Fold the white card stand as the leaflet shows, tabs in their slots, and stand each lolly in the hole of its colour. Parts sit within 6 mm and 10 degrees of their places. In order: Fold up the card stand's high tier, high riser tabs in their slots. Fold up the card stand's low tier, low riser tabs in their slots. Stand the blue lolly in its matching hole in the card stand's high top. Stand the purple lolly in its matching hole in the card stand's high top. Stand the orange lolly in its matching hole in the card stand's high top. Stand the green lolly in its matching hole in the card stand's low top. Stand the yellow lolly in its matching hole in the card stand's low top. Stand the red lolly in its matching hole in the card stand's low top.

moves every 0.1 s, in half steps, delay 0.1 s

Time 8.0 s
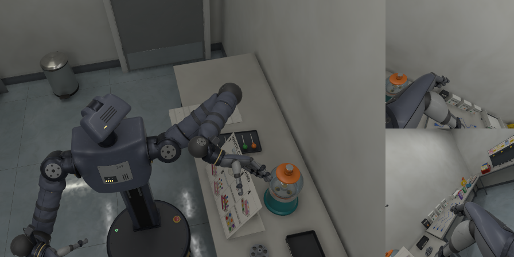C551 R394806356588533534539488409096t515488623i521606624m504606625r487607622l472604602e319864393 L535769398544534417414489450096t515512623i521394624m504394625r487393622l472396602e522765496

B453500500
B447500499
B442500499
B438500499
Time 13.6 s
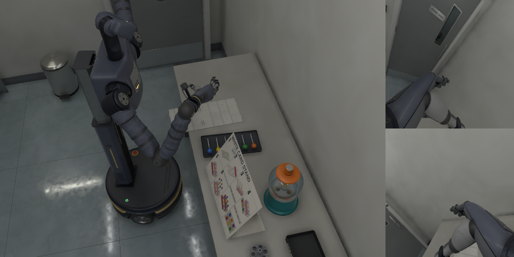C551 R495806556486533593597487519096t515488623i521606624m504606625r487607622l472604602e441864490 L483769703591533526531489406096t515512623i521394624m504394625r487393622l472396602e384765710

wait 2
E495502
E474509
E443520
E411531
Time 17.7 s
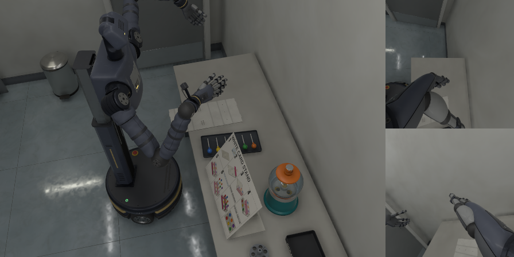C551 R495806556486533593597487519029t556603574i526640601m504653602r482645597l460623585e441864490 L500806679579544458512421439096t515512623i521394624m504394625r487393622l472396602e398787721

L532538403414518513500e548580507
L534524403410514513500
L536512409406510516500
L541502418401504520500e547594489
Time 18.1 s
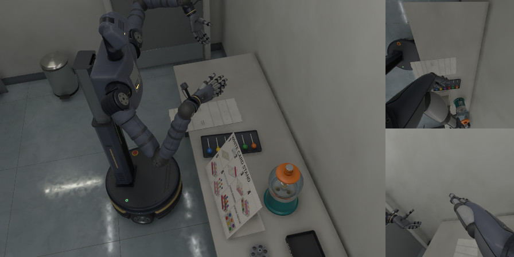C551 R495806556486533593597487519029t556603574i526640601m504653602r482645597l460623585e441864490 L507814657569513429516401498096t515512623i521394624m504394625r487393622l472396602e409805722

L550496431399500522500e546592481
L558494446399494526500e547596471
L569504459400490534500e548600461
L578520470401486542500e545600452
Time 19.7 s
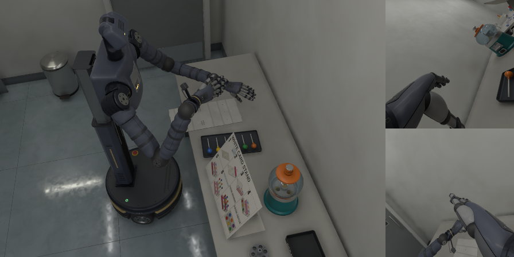C551 R495806555486533593597487519029t556603574i526640601m504653602r482645597l460623585e441864490 L555891601566571477447566552096t515512623i521394624m504394625r487393622l472396602e442872667

L510554519497482564500e541478474
L509540533500478560500e542474480
L504530539504474557500e540472482
L498520540504474553500
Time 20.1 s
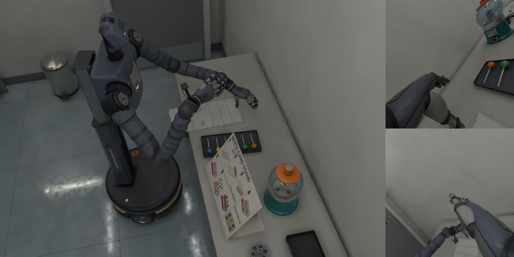C551 R495806556486533593597487519029t556603574i526640601m504653602r482645597l460623585e441864490 L555905604527594480415533541096t515512623i521394624m504394625r487393622l472396602e451868660

L493510544505474549500
L488504541503472547500
L486498537503472545500
L483494532506474541500
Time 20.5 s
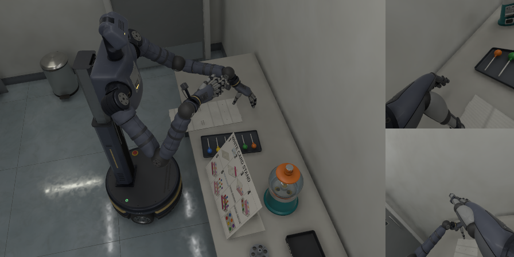C551 R495806556486533593597487519029t556603574i526640601m504653602r482645597l460623585e441864490 L553908612496599485403500525096t515512623i521394624m504394625r487393622l472396602e458862657

L481490528506476537500
L479488524504478535500
L480486520503480530500
L480484516503482526500
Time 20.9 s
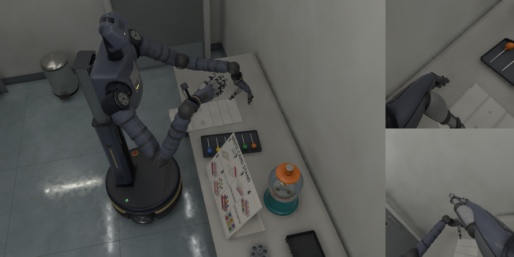C551 R495806556486533593597487519029t556603574i526640601m504653602r482645597l460623585e441864490 L547906620467593484406467503096t515512623i521394624m504394625r487393622l472396602e464856655

L482484514505484525500
L485486512504486521500
L485488510502488516500
L487490507503492512500
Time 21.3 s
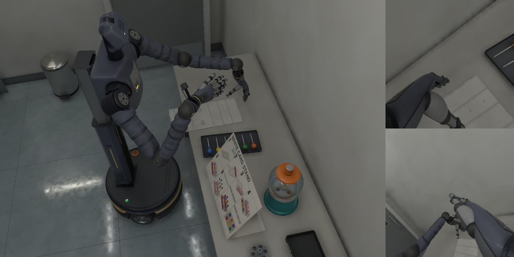C551 R495806556486533593597487519029t556603574i526640601m504653602r482645597l460623585e441864490 L543903622454587481413452491096t515512623i521394624m504394625r487393622l472396602e467852654

L491492505503494510500
L496494504501496506500
hold
hold
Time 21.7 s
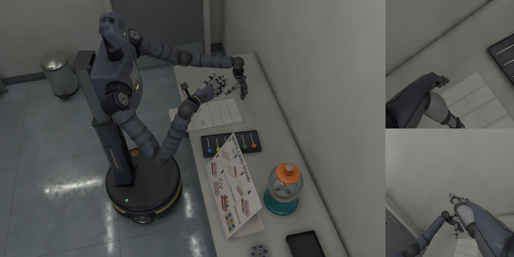C551 R495806556486533593597487519029t556603574i526641601m504653602r482645597l460623585e441864490 L541901624448583479418444485096t515512623i521394624m504394625r487393622l472396602e469850653

hold
R491524509498500500500 L498500500502500502500t500492501i500508501m500508500r500508500l500506503
R480552520498498500500 Lt500489501i500512501m500512500r500512500l500509505
R473574527496496500500i500503496 L498498500t500489501i500513501m500512500r500512500
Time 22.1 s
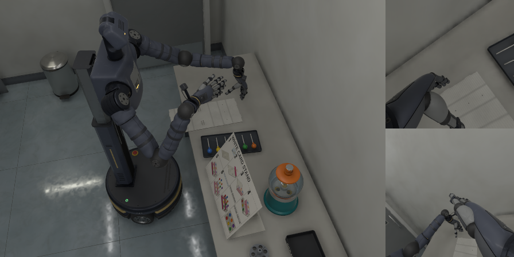C551 R493810557486534593597488519029t556603574i526641601m504653602r482645597l460623585e440865491 L540901624447582480419444484094t515508624i521399625m504398625r488398622l472399604e469850653

R469586531494496497500 Lt500488500i500511500m500512500r500512500l501506503
R464590532492494497500 Lt500488500i500512500m500512500r500512500l501509503
R462592532488492497500e432538515 Lt500488500i500511500m500512500r500512500l501510502
R461592530486490497500e434532513 Lt500495500i500501500m500501500r500506500l500508501
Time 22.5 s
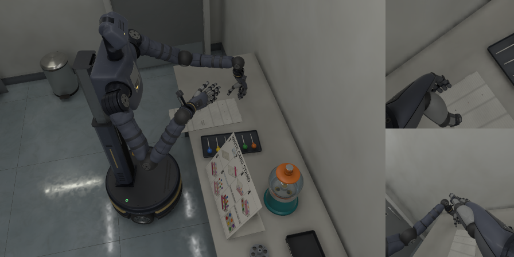C551 R486828564483539591596487524029t556603574i526641600m504653602r482645597l460623585e426875493 L540901624447582480419444484064t515493624i521415626m504414625r488413622l473409609e469850653

R461592530486490497500 Lt501481498i500508499m500504499r500505500l500507500
R461590528484488496500 Lt500497500i500504500m500505500r500504500
R461590528483488494500 Lt500498500m500505500r500503500
R461592526481488492500 Lt500499500i500503500m500501500
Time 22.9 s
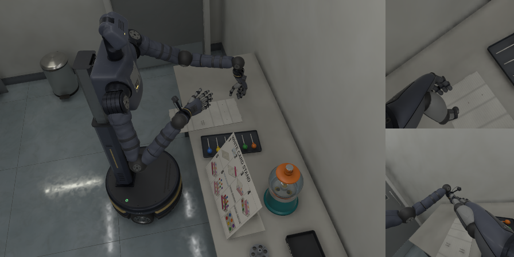C551 R477849570477549584593487533029t556603574i526641600m504653602r482645597l460623585e411881495 L540901624447582480419444485045t516481624i521422625m504420625r488420622l473418609e469850653

R459592526479486492500 Lt500502500i500499500m500501500
R459590524477484492500e458504502 Li500499500
R457590524475484489500
R455590523473484487500
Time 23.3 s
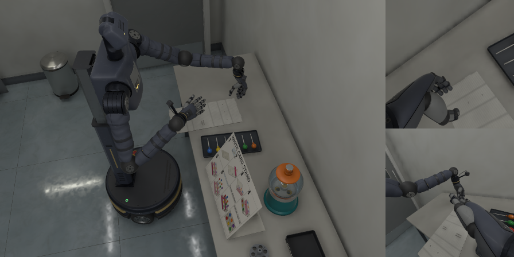C551 R468870575472564572588487545029t556603574i526641600m504653602r482645597l460623585e400882495 L540901624447582480419444484047t515484624i521422625m504421625r488421622l473419609e469850653

R456588521471486485500
R456582519471486485500
R456578517472486483500
R456574515472488483500
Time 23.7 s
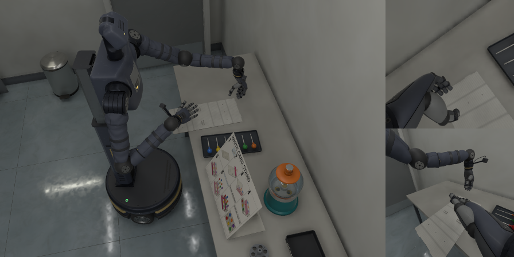C551 R458890579473580553581489558029t556603574i526641600m504653602r482645597l460623585e393882494 L540901624447582480419444484048t515485624i521422625m504422625r488421622l473419609e469850653

R454570513470490483500
R452566513470492481500e456502515
R450564513470492481500e450502521
R449562511470492481500
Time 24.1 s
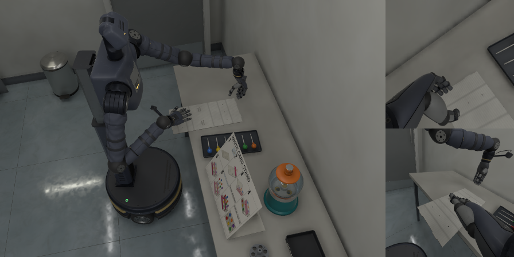C551 R448906581482593532575492566029t556603574i526641600m504653602r482645597l460623585e384882496 L540901624447582480419444485048t515485624i521422625m504422625r488421622l473419609e469850653

R447560508470494481500
R443556506470494481500
R439550504472496483500
R444530500477498486500
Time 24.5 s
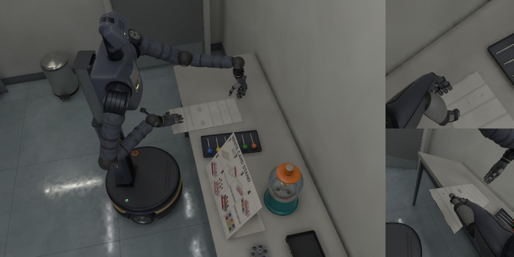C551 R438917582493599512571497570029t556603574i526641600m504653602r482645597l460623585e372881500 L540901624447582480419444485048t515485624i521422625m504422625r488421622l473419609e469850653

R452512495485498490500
R475502493
R492500497
hold
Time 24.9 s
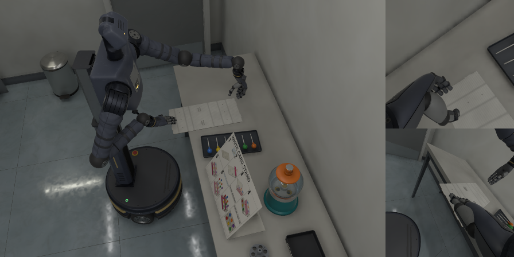C551 R429921581500600500570500571029t556603574i526641600m504653602r482645597l460623585e362877501 L540900624447582480419444485048t515485624i521422625m504422625r488421622l473419609e469850653

hold
R502522502 L500500502
R502542502 L502500504
R502544502 L502500504
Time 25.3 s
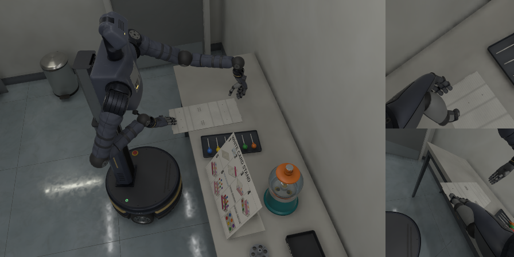C551 R429925581500600500570500571029t556603574i526641600m504653602r482645597l460623585e362877501 L540901624447582480419444485048t515485624i521422625m504422625r488421622l473419609e469850653

R502534500
R500524500
R498518500
R498516500
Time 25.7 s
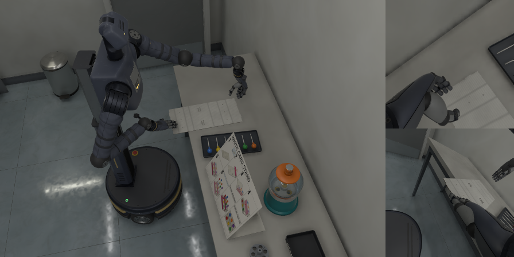C551 R429932582500600500570500571029t556603574i526641600m504654601r482645597l460623585e363878502 L541901625447582480419444485048t515485624i521422625m504422625r488421622l473419609e469850653

R500514500
R500514500m500499501
R500514500
R500514500 L500500500
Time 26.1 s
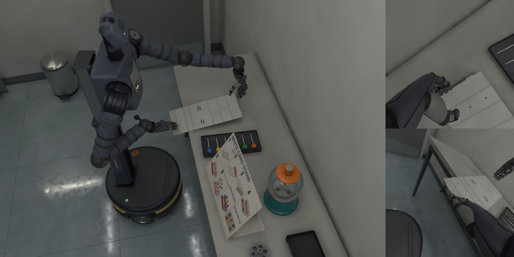C551 R429935582500600500570500571029t556603574i526641600m504654601r482645597l460623585e363878502 L541901625447582480419444485048t515485624i521422625m504422625r488421622l473419609e469850653

R500512500m500499502
R500508500
hold
hold
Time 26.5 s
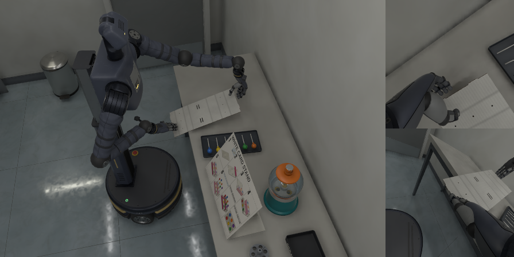C551 R429937581500600500570500571029t556603574i526641600m504654602r482645597l460623585e363878502 L541901625447582480419444484048t515485624i521422625m504422625r488421622l473419609e469850653

hold
L498514500t500495500i500505500m500505500r500505500l500505500
Rm501499500 L496528500
L488526499i500505500m500505500r500505500l500505500
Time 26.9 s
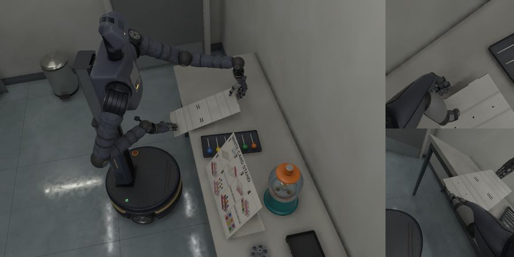C551 R429937582500600501570500571029t556603574i526641600m504654602r482645597l460623585e363878502 L540903625447582480419444485044t515483624i521424626m504424625r488423622l473421609e469850653

Rm500501498 L482516498t500496500i500505500m500505500r500505500l500505500
Rm500500499 L486508499i500505500m500505500r500505500l500505500
Rm500499500 Lt500497500i500506500m500505500r500505500l500505500
Lt500496500i500506500m500505500r500505500l500505500
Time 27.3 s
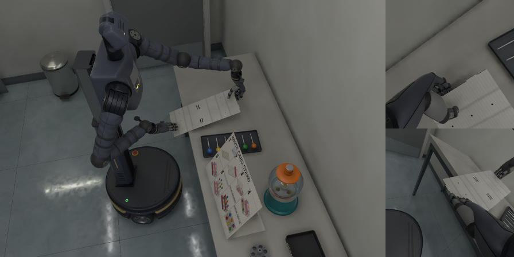C551 R429937582500600500570500571029t556603574i526641600m505654601r482645597l460623585e363878502 L538906624447582480419444485033t515478624i521430626m504430625r488429622l473427609e466854654

Rm500498502 Li500506500m500505500r500505500l500505500
Rm499499501 Lt500496500i500506500m500505500r500505500l500505500
Rm499499502 Lt499496500i500506500m500505500r500505500l500505500
Rm499500501 Lt499496500i500506500m500505500r500505500l500505500
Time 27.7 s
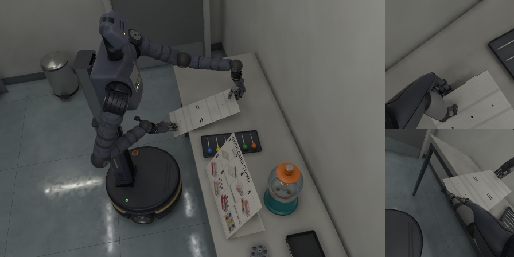C551 R429937582500600500570500571029t556603574i526641600m505652602r482645597l460623585e363878502 L538906624447582480419444484022t516474624i521438626m504436625r488435622l473433609e466854654

Lt500496500i500506500m500505500r500505500l500505500
Rm500499502 Lt500496500i500506500m500505500r500505500l500505500
Rm500500501 Lt500495500i500506500m500505500r500505500l500505500
Rm500501500 Lt500495500i500506500m500505500r500505500l500505500
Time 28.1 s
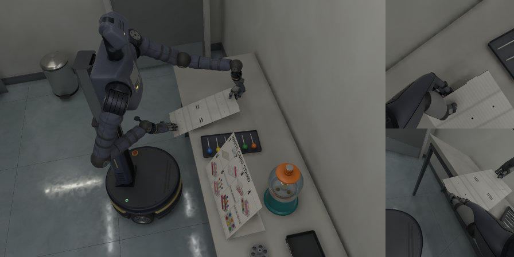C551 R429937582500600500570500571029t556603574i526641600m504652603r482645597l460623585e363878502 L538906624447582480419444485011t515470624i521445626m504442625r488442622l472439609e466854654

Lt500501500i500502499m500505500r500505500
Rm500501499 Lt500500499m500505500r500505500l500499500
Lt501486496i499508497m500501499r500507500l500501500
Lt502476492i499513495m500503497
